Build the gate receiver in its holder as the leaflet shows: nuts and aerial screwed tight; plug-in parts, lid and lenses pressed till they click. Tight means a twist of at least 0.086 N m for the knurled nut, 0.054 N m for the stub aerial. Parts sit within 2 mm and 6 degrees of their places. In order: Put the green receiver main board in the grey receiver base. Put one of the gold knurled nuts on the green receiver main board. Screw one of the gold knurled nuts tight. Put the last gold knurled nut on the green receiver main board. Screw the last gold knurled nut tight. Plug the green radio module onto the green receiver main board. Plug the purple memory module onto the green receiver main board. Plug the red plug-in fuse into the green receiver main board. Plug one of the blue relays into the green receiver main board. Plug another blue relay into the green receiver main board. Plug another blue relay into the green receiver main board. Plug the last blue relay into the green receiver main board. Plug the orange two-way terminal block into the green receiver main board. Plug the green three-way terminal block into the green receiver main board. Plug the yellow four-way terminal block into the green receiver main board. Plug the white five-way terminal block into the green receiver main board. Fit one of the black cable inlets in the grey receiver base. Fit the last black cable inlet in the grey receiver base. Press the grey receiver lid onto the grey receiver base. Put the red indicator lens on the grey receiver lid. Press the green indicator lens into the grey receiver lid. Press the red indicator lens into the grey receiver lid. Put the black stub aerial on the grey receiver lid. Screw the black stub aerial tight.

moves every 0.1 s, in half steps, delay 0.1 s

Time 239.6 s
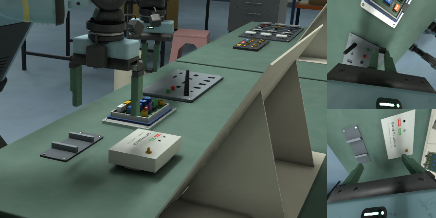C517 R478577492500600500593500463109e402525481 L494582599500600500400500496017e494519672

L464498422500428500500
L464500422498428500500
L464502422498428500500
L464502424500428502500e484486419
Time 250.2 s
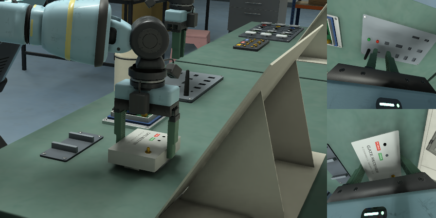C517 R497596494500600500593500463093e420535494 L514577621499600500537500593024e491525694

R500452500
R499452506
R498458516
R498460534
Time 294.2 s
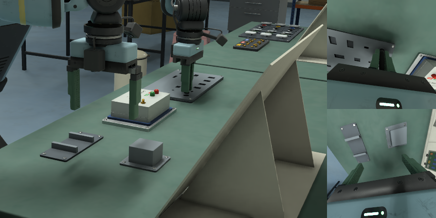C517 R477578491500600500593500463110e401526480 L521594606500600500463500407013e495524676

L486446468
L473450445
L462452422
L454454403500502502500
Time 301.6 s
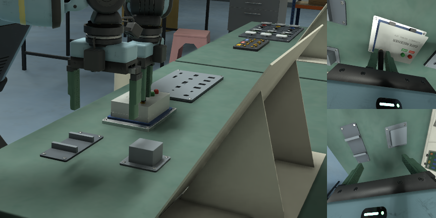C517 R477578491500600500593500463110e401526480 L495586550500600500514500599021e485529626

L500500500500390502500
L500500500500390500500e498486502
L500500500500390500500
L500498500500392500500
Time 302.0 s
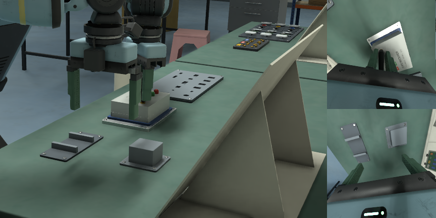C517 R477578491500600500593500463110e401525480 L495586550500600500436500577021e485527626

L500500500500392502500
L500498498500390502500
L500500500500390500500
L498500500500390500500e500484500
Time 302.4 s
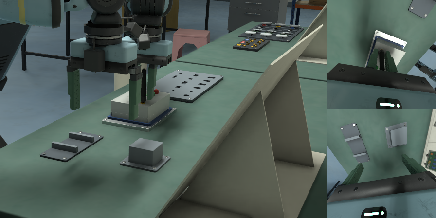C517 R477578491500600500593500463110e401525480 L495585550499600500400499504021e485526626

L500500500500390500500
L500498500500390500500
L500498500500390502500
L500502500500390502500
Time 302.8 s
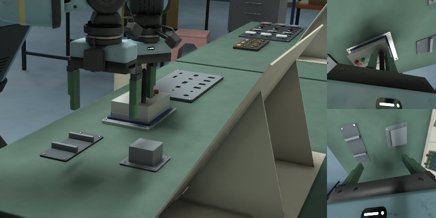C517 R477578491500600500593500463110e401526480 L495585550500600500430500429021e484523625

L500500500500390500500
L500500500500392500500
L500500500500392502500
L500498500500390502500e494482497
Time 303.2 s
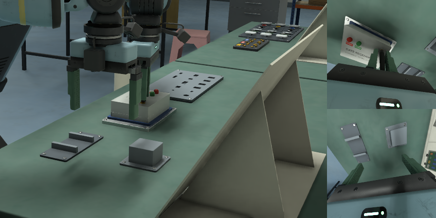C517 R477578491500600500593500463110e401526480 L495586550500600500505500400021e484521625

L500500500500390500500
L500500500500390500500
L500500500500390502500
L500500500500390502500
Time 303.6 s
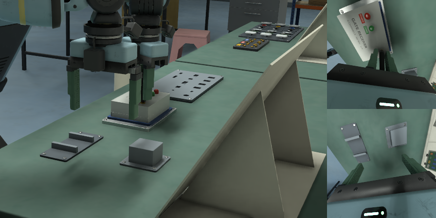C517 R477578491500600500593500463110e401526480 L495585550500600500578500437021e482518624

L500500500500416500479
L500498500500460500500
hold
hold
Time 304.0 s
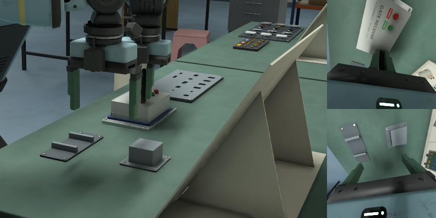C517 R477578491500600500593500463110e401526480 L495585550500600500598500482013e482516624

L500500500500526500500
L500500500500570500500
L500500500500600500500
L500500500500608500500
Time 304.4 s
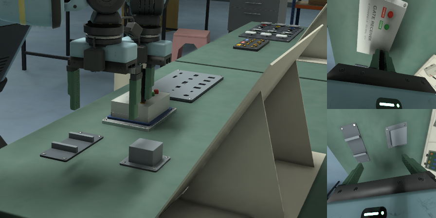C517 R477578491500600500593500463110e401526480 L495586550500600500586500449013e483518624

L500500500500610498500
L500500500500610498500
L500500502500610500500
L498500502500610500500e502504504
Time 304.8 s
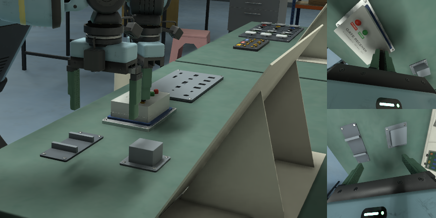C517 R477578491500600500593500463110e401526480 L495585550500600500520500402013e484522625

L498500502500610498500
L498500502500610498500
L500502502500610500500
L500502502500610500500
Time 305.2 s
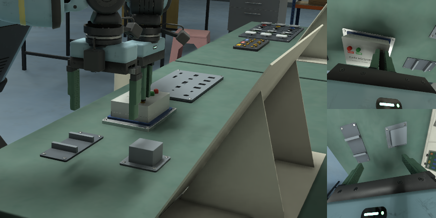C517 R477578491500600500593500463110e401526480 L495585550500600500441500420013e484523625

L500502502500610500500
L500502502500610498500
L500502504500610498500
L500502504500610500500
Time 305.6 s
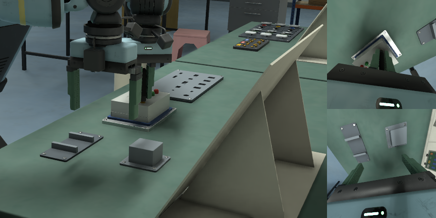C517 R477578491500600500593500463110e401526480 L495585550500600500400500490013e485526626

L500502504500610500500
L500502504500610498500
L500502504500610498500
L502502504500610498500e500498502
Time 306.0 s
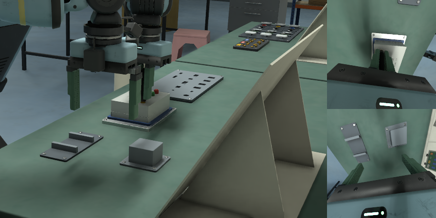C517 R477578491500600500593500463110e401526480 L494585550500600500426500567012e485528626

L502502504500610498500
L502502502500610498500
L502502502502610498500
L502502502500610498500
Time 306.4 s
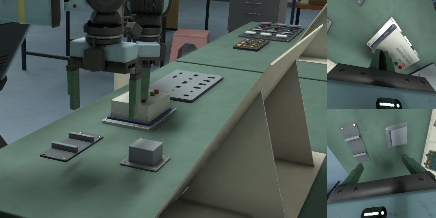C517 R477578491500600500593500463110e401525480 L494586550500600500501500600012e485529626

L502500502500610498500
L502500502500610498500
L502500502500610498500
L500500502500610498500
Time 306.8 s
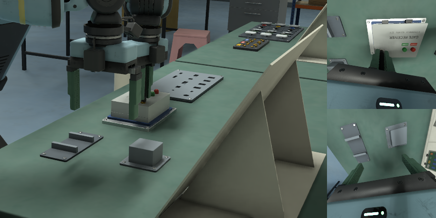C517 R477578491500600500593500463110e401525480 L495586550500600500575500566012e485530626

L500500500500586498500
L500500500500540500500
L500500500500510500500
hold
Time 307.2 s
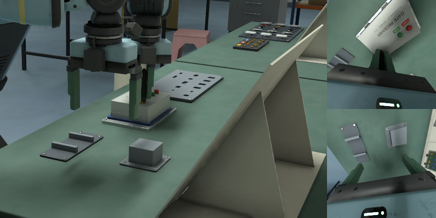C517 R477578491500600500593500463110e401525480 L495586550500600500597500523012e485531626

hold
L500500500500500500510
L500500500500500500508
hold
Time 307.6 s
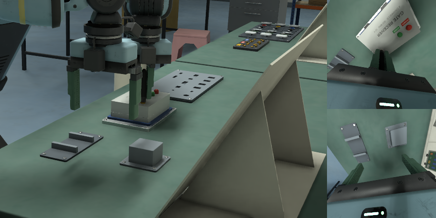C517 R477578491500600500593500463110e401525480 L495586550500600501597500522022e485531626

hold
L500500500500474500500
L500500500500430500500
L500500500500400500500
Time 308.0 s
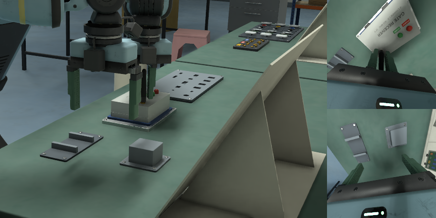C517 R477578491500600500593500463110e401525480 L495586550500600501593500537020e485530626

L500500500500392500500
L500500500500390502500
L500500500500390502500
L500500500500390500500
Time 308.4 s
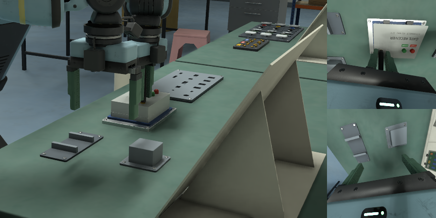C517 R477578491500600500593500463110e401525480 L495586550500600501536500593020e485530626

L500500500500390500500
L500500500500390500500e498486502
L500500500500390500500
L500498500498390500500
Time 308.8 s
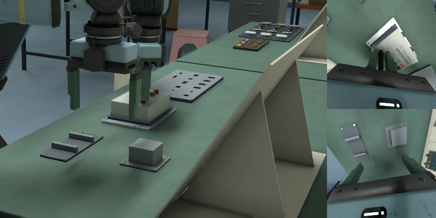C517 R477578491500600500593500463110e401525480 L495586550500600500455500589020e485528626

L500500500498390502500
L500500500500390502500
L500500500500390502500
L500500500500390500500
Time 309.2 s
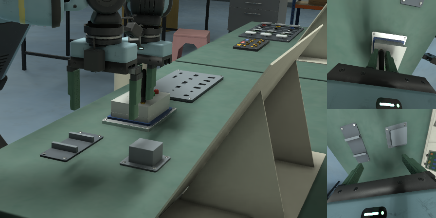C517 R477578491500600500593500463110e401525480 L495586550500600500404500526020e485527626

L500500500500390500500
L500500500500390502500
L500500500500390502500e498486498
L500500500500390500500
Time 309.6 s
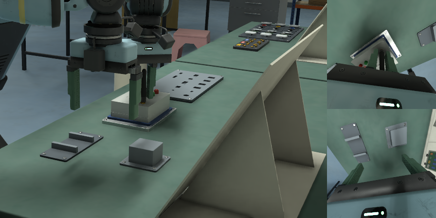C517 R477578491500600500593500463110e401525480 L495586550500600500416499446020e485526626

L500498500500390500500
L500498500500390502500
L500500500500390502500
L500500500500390502500
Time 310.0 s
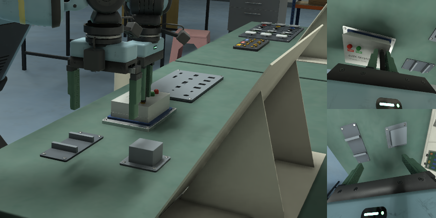C517 R477578491500600500593500463110e401525480 L495586550500600500484500401020e484524626

L500500500500390502500
L500500500500390500500
Re500500498 L500500498502390500500e493484495
L500500500500390502500
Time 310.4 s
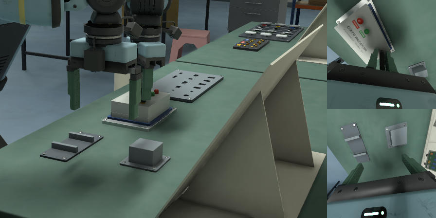C517 R477578491500600500593500463110e401525480 L495586550500600500563499422020e484521625

L500500500500390502500
L500502502500414502479
L500500500500460500500
L500500500500490500500
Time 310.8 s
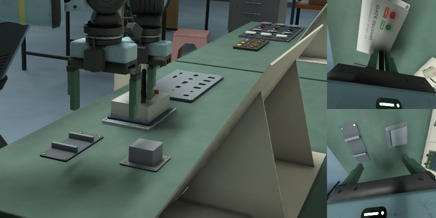C517 R477578491500600500593500463110e401525480 L495586550500600500598500480014e483520625

hold
L500500500500526500500
L500500500500570498500
L500500500500600498500
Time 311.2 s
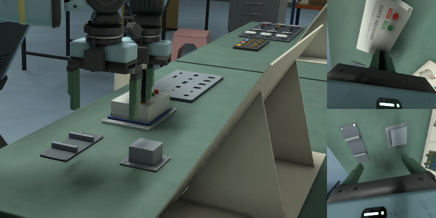C517 R477578491500600500593500463110e401525480 L495586550500600500594500467013e483520625

L500500500500608498500
L500500500500610500500
L500500500500610498500
L500500500500610498500
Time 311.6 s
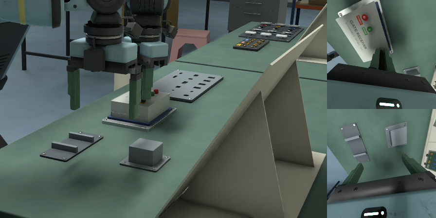C517 R477578491500600500593500463110e401525480 L495586550500600500540500408013e484523625

L500502500500610500500
L500502500500610500500
L498502502498610498500
L498500502498610498500
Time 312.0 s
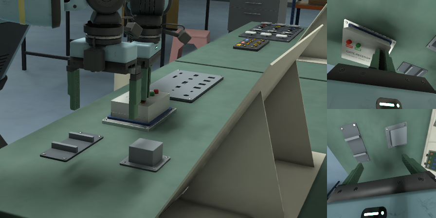C517 R477578491500600500593500463110e401525480 L495586550500600500459500409013e485525625

L498502502500610500500
L498502502500610500500
L500502504500612500500
L500502504500610500500
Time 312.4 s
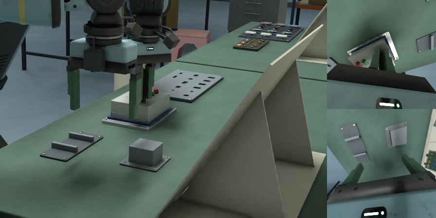C517 R477578491500600500593500463110e401525480 L495586550500600500405500470013e485527626

L500502504500610500500
L500502504500610500500
L500502504502610498500
L500500504502610498500
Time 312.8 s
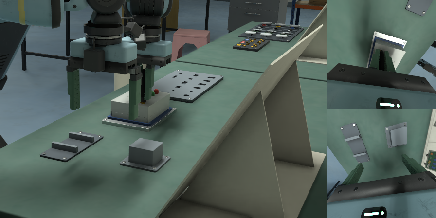C517 R477578491500600500593500463110e401525480 L494586550499600500414500551013e485529626

L502500504500610498500e502500500
L502500504500610498500
L502500504500610498500
L502500504500610498500
